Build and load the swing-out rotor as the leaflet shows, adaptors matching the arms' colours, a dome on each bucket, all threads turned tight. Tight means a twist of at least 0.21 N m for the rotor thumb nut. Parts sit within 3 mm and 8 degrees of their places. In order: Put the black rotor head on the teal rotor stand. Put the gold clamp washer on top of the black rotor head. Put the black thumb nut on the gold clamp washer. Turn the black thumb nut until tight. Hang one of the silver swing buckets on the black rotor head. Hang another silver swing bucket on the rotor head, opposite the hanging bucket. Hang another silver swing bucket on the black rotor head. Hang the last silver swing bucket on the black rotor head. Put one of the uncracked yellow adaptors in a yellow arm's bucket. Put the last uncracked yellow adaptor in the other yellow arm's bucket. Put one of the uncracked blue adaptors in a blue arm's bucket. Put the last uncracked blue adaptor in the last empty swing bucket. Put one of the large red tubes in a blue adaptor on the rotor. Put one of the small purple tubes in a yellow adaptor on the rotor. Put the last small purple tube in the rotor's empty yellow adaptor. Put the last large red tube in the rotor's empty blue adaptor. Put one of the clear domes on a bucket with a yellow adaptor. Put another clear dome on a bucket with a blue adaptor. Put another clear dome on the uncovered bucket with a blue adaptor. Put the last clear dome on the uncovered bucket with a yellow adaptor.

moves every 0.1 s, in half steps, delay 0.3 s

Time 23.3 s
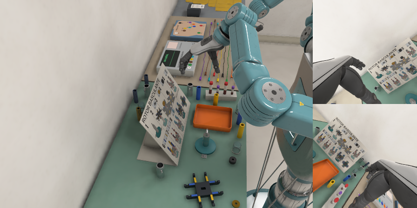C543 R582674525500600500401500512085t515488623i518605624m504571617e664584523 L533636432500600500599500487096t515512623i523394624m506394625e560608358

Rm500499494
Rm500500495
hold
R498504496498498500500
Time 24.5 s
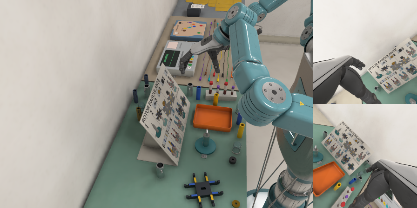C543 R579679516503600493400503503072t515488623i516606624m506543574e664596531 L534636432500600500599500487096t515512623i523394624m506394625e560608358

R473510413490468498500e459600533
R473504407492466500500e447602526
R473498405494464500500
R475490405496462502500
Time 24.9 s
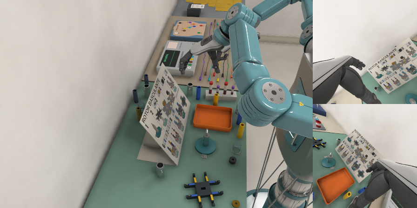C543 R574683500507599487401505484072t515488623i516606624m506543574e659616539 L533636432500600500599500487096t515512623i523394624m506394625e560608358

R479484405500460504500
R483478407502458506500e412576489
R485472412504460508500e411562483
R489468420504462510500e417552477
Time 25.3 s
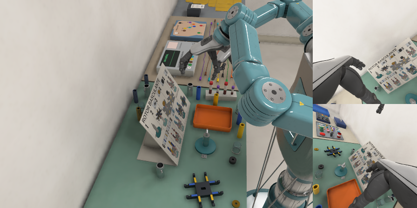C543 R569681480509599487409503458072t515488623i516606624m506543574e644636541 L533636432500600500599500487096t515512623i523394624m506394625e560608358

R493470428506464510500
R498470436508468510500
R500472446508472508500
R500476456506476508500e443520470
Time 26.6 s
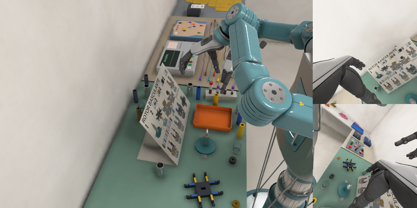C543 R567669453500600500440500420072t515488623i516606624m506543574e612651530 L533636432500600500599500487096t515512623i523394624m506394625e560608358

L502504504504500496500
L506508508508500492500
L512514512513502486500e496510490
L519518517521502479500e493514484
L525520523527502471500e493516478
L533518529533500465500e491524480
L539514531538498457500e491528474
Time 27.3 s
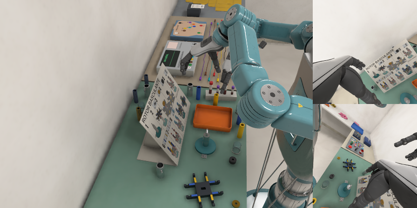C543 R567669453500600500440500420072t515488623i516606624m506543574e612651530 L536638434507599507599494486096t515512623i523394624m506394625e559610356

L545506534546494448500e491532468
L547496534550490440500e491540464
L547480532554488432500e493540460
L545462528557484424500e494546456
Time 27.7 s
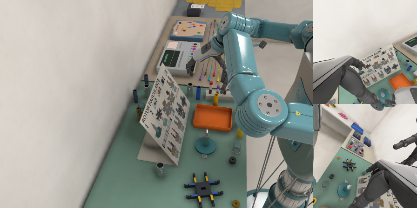C543 R567669453500600500440500420072t515488623i516606624m506543574e612651530 L544641441533589531594471483096t515512623i523394624m506394625e557616351

Re498504498 L537440523559478414500e496550456
L525424515561476406500e498554456
L506406506560474400500e502554454
L490394496560476396500e505552460
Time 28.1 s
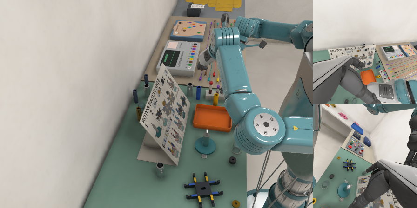C543 R567669453500600500440500420072t515488623i516606624m506543574e612651530 L555634449563545563573437473096t515512623i523394624m506394625e556625343

L473390485560476396500e507552464
L455392476558476396500e507548472
L435404468556478394500e509544476
L414426459552478392500e509544480
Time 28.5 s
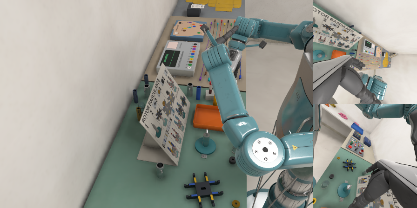C543 R567669453500600500440500420072t515488623i516606624m506543574e612652529 L555611450554468578525417449096t515512623i523394624m506394625e556635335

L396454450548476388500e511544480
L382490442542474384500
L378528438536474381500
L382566436530474381500e515540479
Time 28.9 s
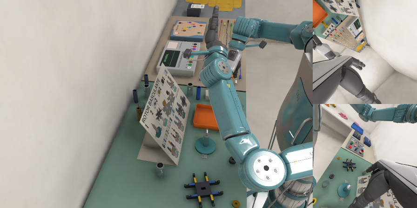C543 R567669453500600500440500420072t515488623i516606624m506543574e612652529 L538591442497420560480442421096t515512623i523394624m506394625e558643330

L396588438524474381500e513530480
L418592441518478387500e509516482
L446574444512482399500e503496482
L468550447509484414500e499478482
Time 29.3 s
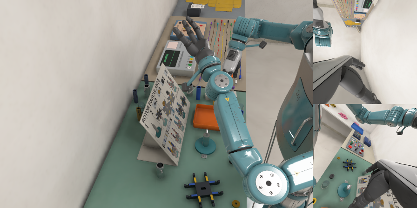C543 R567669453500600500440500420072t515488623i516606624m506543574e612652529 L511600428425444534466490406096t515512623i523394624m506394625e561650326

L486536446505488422500e499468478
L498538438503490424500e503470472
L505554422501488424500e511478460
L513570407501486422500e518488449
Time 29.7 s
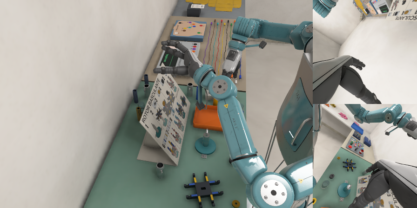C543 R567669453500600500440500420072t515488623i516606624m506543574e612652529 L500615418402497521479515403096t515512623i523394624m506394625e562649323

L520580395501484420500e526496443
L532584389501482422500
L544578388501480426500
L554568396501482430500
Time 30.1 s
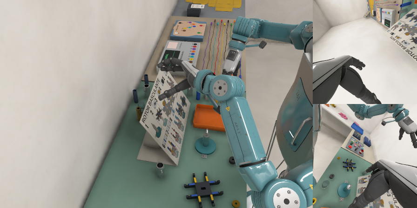C543 R567669453500600500440500420072t515488623i516606624m506543574e612652529 L502630399417554512502524403096t515512623i523394624m506394625e565645312

L559554408500484438500
L561542420498488444500e534498457
L560530430498490450500e531500465
L556524440498492458500e529498469
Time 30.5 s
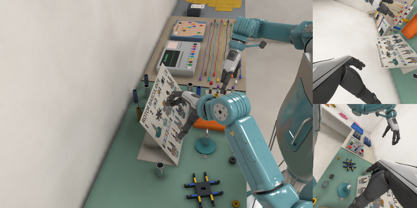C543 R567669453500600500440500420072t515488623i516606624m506543574e612652529 L513646376453588504525518405096t515512623i523394624m506394625e574645299

L550516450499494464500e525498475
L543510460497494470500
L533506469497496478500
L525504477499498484500
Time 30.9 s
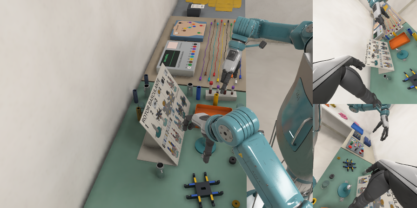C543 R567669453500600500440500420072t515488623i516606624m506543574e612652529 L527653362484599501536507407096t515512623i523394624m506394625e580645292

L516502487500498490500
hold
hold
L500500500
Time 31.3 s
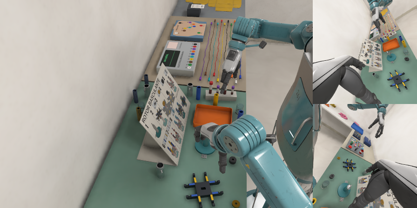C543 R567669453500600500440500420072t515488623i516606624m506543574e612651529 L534654356499600500539501408096t515512623i523394624m506394625e583644289

hold
hold
B500499502
B499493512
B498484527
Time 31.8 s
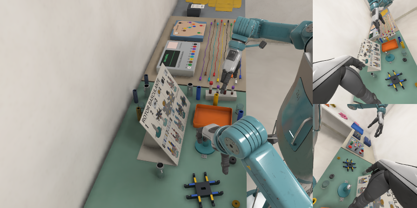C543 R567669453500600500440500420072t515488623i516606624m506543574e612651529 L534654356500600500539500408096t515512623i523394624m506394625e583644289

B496474542
B495467554
B495462563
B496458569
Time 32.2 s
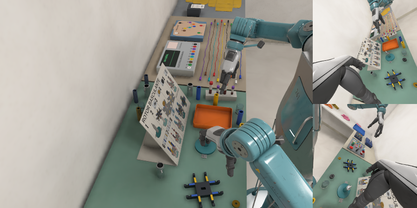C543 R565669452500600500446500416072t515488623i516606624m506543574e604651532 L540654353500600500546500411096t515512623i523394624m506394625e593644291

B496457571
B496459568
B496463562
B496469553
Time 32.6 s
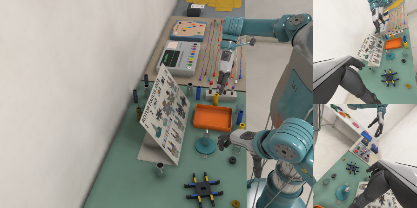C543 R560669452501600500464500407072t515488623i516606624m506543574e583651538 L556654350500600500563500422096t515512623i523394624m506394625e621644300

B497476541
B498485526
B499494510
hold
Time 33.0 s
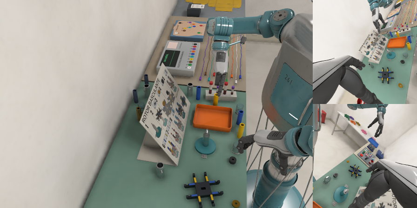C543 R557669451501600500480500402072t515488623i516606624m506543574e565651540 L569654350500600500575500434096t515512623i523394624m506394625e642644310

hold
R500504500 L500504500 B500499501
R498514502e498514498 L498512502e496518500
R498526502e496530498 L498526502e494536500
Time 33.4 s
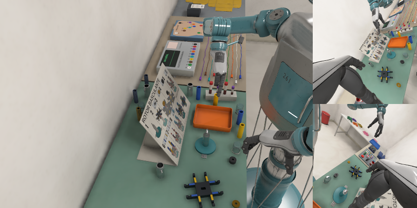C543 R556669451500600500481500402072t515488623i516606624m506543574e563651540 L570654350500600500576500435096t515512623i523394624m506394625e644644312

R500538498e494544496 L498540498e492550500
R500548496e496550498 L500550496e496554498
R500556500e498554500 L500556500e498556498
R498554502e498550502 L500554502e498554498
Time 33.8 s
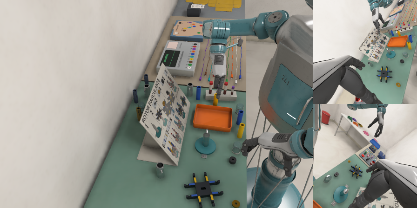C543 R556674451500600500482500402072t515488623i516606624m506543574e562657540 L570659350500600500576500435096t515512623i523394624m506394625e643650312

R498548500e496546500 L500548500e496550498
R500540500500500498500e492542498 L500540498e494544496
R500542500e492546498 L500542500e494546496
R500544500e492546498 L500544500e494548496
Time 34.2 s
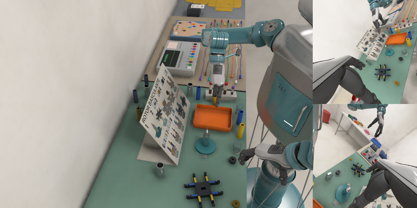C543 R556685451500600500482500402072t515488623i516606624m506543574e562667540 L570670350500600500576500435096t515512623i523394624m506394625e643661312

R500544500e492546498 L500544500e494548496
R500544500e492544498 L500544500e494546496
R500544500e492544498 L500544500e496546496
R500540500e490542498 L500542500e496544494
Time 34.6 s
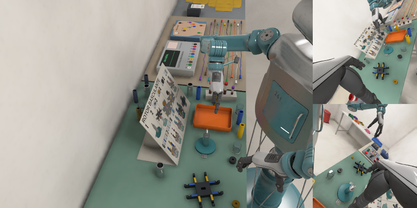C543 R556694451501600500482500402072t515488623i516606624m506543574e560677540 L570679350500600500576500435096t515512623i523394624m506394625e642671311

R500542500e490544498 L500542500e494546494
R500540500e488544498 L500538500e492546494
R500530500e484540495 L502528502e488542494
R502514500500500502500e488524496 L502514502e492524496
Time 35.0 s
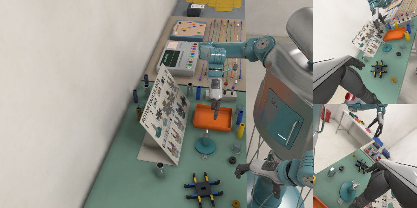C543 R556703451501600500482500402072t515488623i516606624m506543574e558686540 L570688350500600500576500435096t515512623i523394624m506394625e641681310

Le498508498
hold
hold
hold
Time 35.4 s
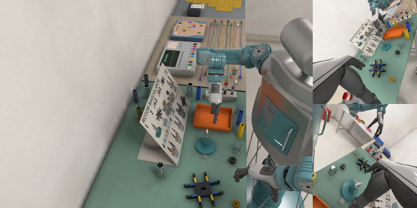C543 R556707451500600500482500402072t515488623i516606624m506543574e556691539 L570692350500600500576500435096t515512623i523394624m506394625e639686309

hold
R488488490500504500500 L484516505500508500500t500498501i500506501m500503500
R471474477500508500500 L466536513500516500500t500492501i500511501m500508500
R449456466500512500500 L451560528500524500500t500488501i500512500m500512500
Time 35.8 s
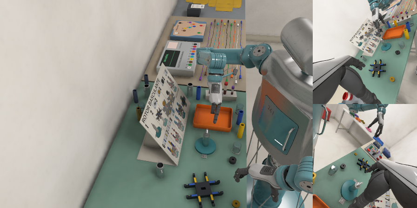C543 R556707451500600500482500402072t515488623i516606624m506543574e556691539 L570692350500600500576500435096t515512623i523394624m506394625e639686309

R433444466500514500500 L447574542500530500500t500488501i501505500m500511500
R425436481500516500500 L448582554500532500500i501503500m500505500
R424438501500518500500 L450584560500532500500t500502499i500503500
R431448526500520500500 L452584562500532502500t500495501i499508501m500505500
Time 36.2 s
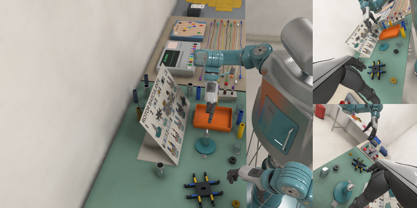C543 R547699445501600500474500403072t515488623i516606624m506543574e549689530 L562703355500600500565500424080t515501626i523407625m506406625e631692313

R444462548500520502500 L452584562500534502500t500501499i500501500m500502500
R462478569500520502500 L450586560500534500500i500498500
R483490583500522502500 L448584558500534500500t500503498
R503492582500522500500 L448582556500534502500t500501500i501500500m500501500
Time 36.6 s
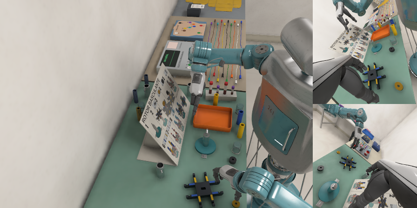C543 R533688449501600500461500408072t515488623i516606624m506543574e547683529 L552720368500600500545500411071t515497626i523412626m506410625e620701322

R517484571500520500500 L450578552500534502500t500499500i500499500m500499500
R518470557500518500500 L460564543500532502500
R514462546502516500500 L471546533498526502500
R509472526 L485524519498516502500
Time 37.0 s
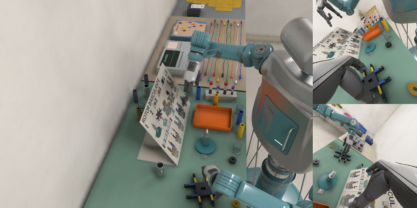C543 R532685465500600500448500415072t515488623i516606624m506543574e556680543 L541738379501600500521500402075t515499625i524409626m506410625e608707334

R504488510
L498500500500500500500
L500500498
hold
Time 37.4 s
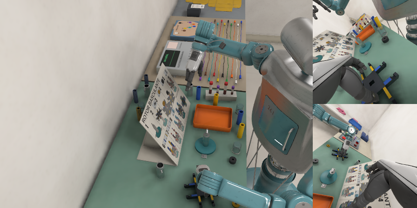C543 R534680472500600500442500419072t515488623i516606624m506543574e559676547 L537744384500600500508500400074t516498625i524409626m506409625e602707340

hold
hold
L502514496t500498500i500502500m500503500
L502530494t500496500m500502500
L502536496500498500500t500486500i500507500m500507499
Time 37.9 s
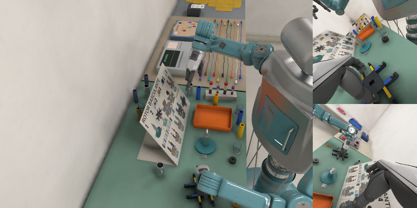C543 R534680472500600500442500419072t515488623i516606624m506543574e559676547 L537744384500600500509500400074t516498625i524409626m506409625e602707340

L500530500t499497500i500504500m500504500
L500520500t499497500i500504500m501505500
Lt500502500i500504500m501505501
Li500505500m500505500
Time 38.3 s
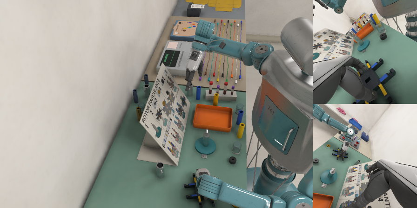C543 R534680472500600500442500419072t515488623i516606624m506543574e558676547 L537750383500600500510500400061t515490625i524414626m506414625e604709341

Li500504500m500505500
Lt500501500i500505500m499500500
Li500505500m500499500
Lt500496500i500502500m500503500
Lt501483499i499507499m500509498
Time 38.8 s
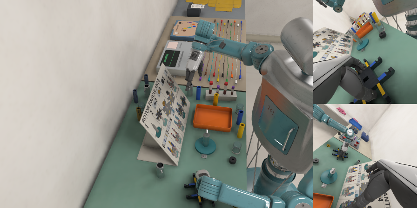C543 R534680472500600500442500419072t515488623i516606624m506543574e559676547 L537751383500600500510500400058t515492625i524419626m507419625e604710341

Lt502471496i499513498m500514497
Lt502468494i499515497m500515496
Lt502467493i499517497m499517496
L502496500i499518497
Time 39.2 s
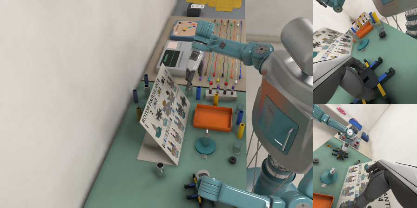C543 R534680472500600500442500419072t515488623i516606624m506543574e558676547 L537751383500600500510500400053t515489625i524421625m507421625e604710341

L502482500500498500500
L502462502500494500500
L506440510500482500500
L513424520500472500500
L513422534502466500500
L510426546502462500500
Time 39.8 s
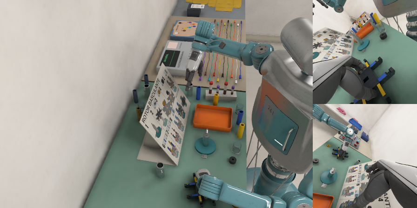C543 R534680472500600500442500419072t515488623i516606624m506543574e558676547 L538746383500600500513500401053t515489625i524421625m506421625e605708339

L506434556500462500500
L504438562500462500500
L505446570502462500500
L505452574502462500500
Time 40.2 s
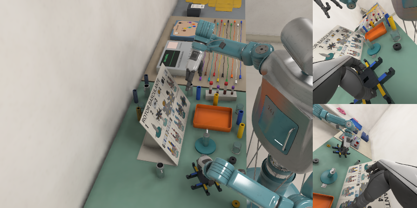C543 R534680472500600500442500419072t515488623i516606624m506543574e559676547 L540731391500600500537500407053t515489625i524422625m506421625e605707337

L507458576500462500500
L507464578500462500500
L507470578502462500500
L507476578502462500500
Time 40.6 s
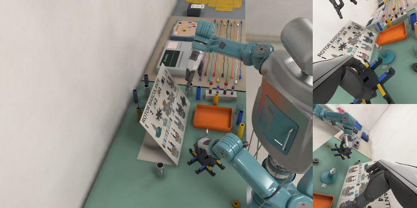C543 R534680472500600500442501419072t515488623i516606624m506543574e558676547 L541721405500600500561500421053t515489625i524422625m506421625e599705343

L511482578500462500500e464484555
L513488578500462500500e464470547
L515496572500462500500e463460541
L516504565500462500500e468468547
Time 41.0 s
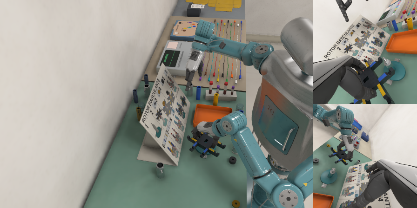C543 R534680472500600501442501419072t515488623i516606624m506543574e558676547 L542715421500600500580500440053t515489625i524422625m506421625e592704354

L518512555502464500500e476478547
L518514543502466500500e481482541
L513508524500478500500e489486524
hold
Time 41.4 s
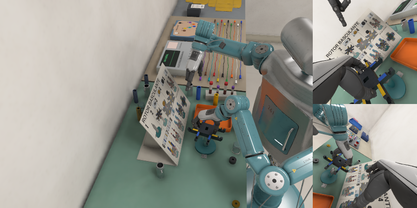C543 R534680472500600501442501419072t515488623i516606624m506543574e559676547 L545716436500600500593500464053t515489625i524422625m506421625e585697364

R500500498
hold
hold
hold
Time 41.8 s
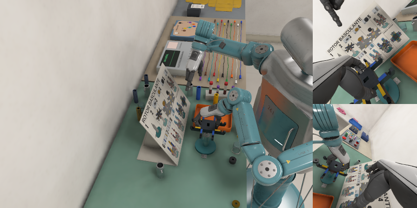C543 R534680472500600500442500419072t515488623i516606624m506543574e559676547 L547717440500600500597500477053t515489625i524422625m506421625e584695367

hold
L498506502500498500500e498496498
L496514502e498494496
L498520502e498492494
L500520500e500494492
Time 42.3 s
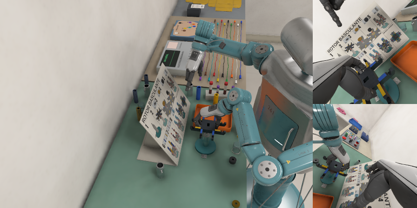C543 R534680472500600500442500419072t515488623i516606624m506543574e558676547 L547718440500600500597500477053t515489625i524422625m506421625e584695367

L500522500e504502494
L500524500e506508496
L500520500
L498512498
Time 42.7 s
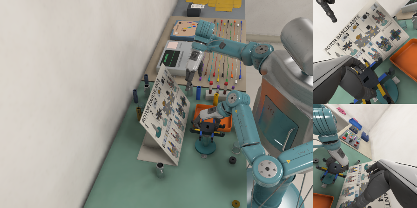C543 R534680472500600500442500419072t515488623i516606624m506543574e558676547 L547723440500600500597500477053t515489625i524422625m506421625e584695365

hold
hold
L502498500
L504500500
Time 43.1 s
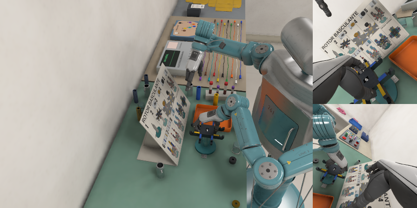C543 R534680472500600500442500419072t515488623i516606624m506543574e559676547 L547726440500600500597500477053t515489625i524422625m506421625e585696365

L502500502
hold
L500502502
L500504500
hold
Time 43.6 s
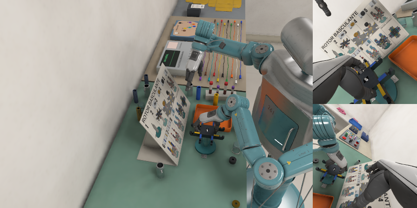C543 R534680472500600500442500419072t515488623i516606624m506543574e559676547 L547726440500600500597500477053t515489625i524422625m506421625e585696365

hold
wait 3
L500506500500498500500
L500514500500496500500
L500514500
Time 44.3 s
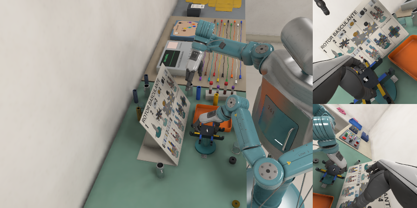C543 R534680472500600500442500419072t515488623i516606624m506543574e559676547 L547727440500600500597500477053t515489625i524422625m506421625e585697365

L500510500500498500500t502475496i498513498m500513497
L500504500500498500500t501491499i499504499m500504499
L500500500500498500500t500501500i500499500m500499500
Lt500501500i501499500
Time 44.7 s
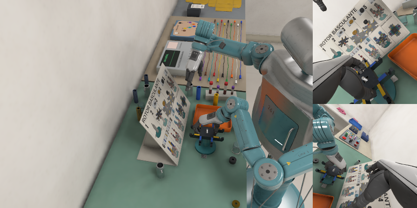C543 R534680472500600500442500419072t515488623i516606624m506543574e559676547 L547730440500600500598500479053t515489625i524421625m506421625e585698365

L500494500t500501500i501498500m500498500
L502478500t500501500i500498500m500498500
R500502500t500503501i500498501 L500460496t500504500i500494500m500494500
R496506502500502500500t500508501i500492501 L491452482500504500500t500505500i500493500m500493500
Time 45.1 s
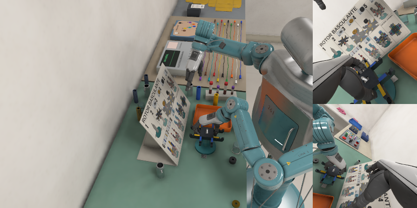C543 R534680472500600500442500419072t515488623i516606624m506543574e559676547 L547730440500600500598500480058t515492625i524419625m506419626e585698365

R492514498500504500500t500511501i500488501 L479452463500510500500t500503500
R497528476500506500500t500512500i500489500 L460456439500514500500t500500499
R508540448500506500500t500510497i500493498 L445462420500516500500t500499500i499499500
R519548423500508500500t500510491i500492490 L435468408500518500500
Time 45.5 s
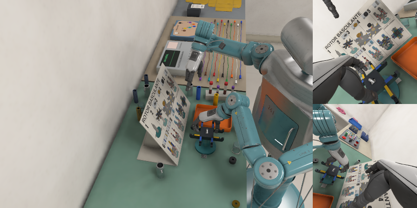C543 R533681472500600500441500419059t515496624i515597626m506543574e559677547 L545721437500600500597500477069t515496625i524413625m506412626e584694362

R525552411500508500500t500512483i500488482 L433470406500518500500
R527554407498508500500t500509486i500490485 L435470408500518500500e516470445
R529554407498508500500i500498493 L437470408500518500500
R529556407500508500500t500504497i500497498 L441470404500520500500
